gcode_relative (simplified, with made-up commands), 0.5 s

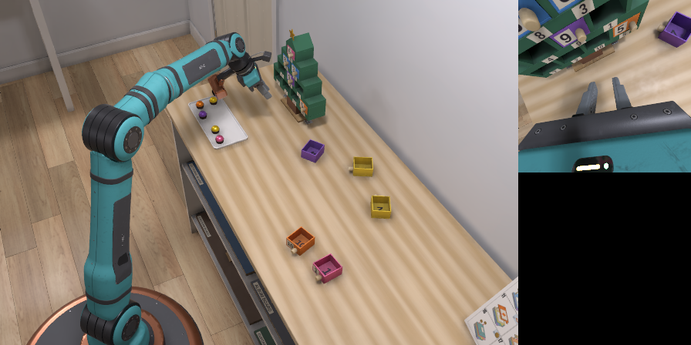R 858 196 126, 45 -26 -86, -51 -86 -1, 28. Base. Camera -168 -968 1322, 45 54 -71, 75 -67 -3

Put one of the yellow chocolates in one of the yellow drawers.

G91 G1 X-119.2 Y51.3 Z-44.1 A13.3 B16.9 C-43.3 S39.9
